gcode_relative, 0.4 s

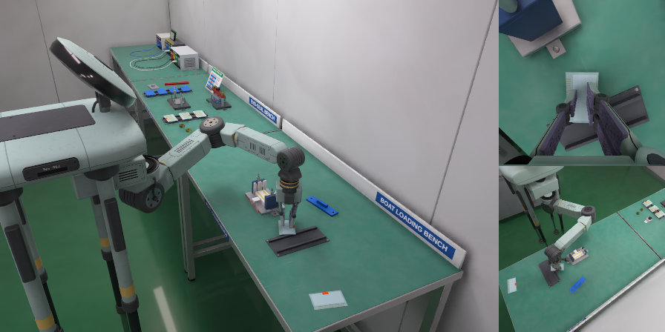R 655 -230 29, 1 -1 -100, 84 -55 1, 17. Base. Camera -41 -1114 870, 45 75 -49, 86 -51 1

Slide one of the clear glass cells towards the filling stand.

G91 G1 X-32.6 Y13.7 Z-1.0
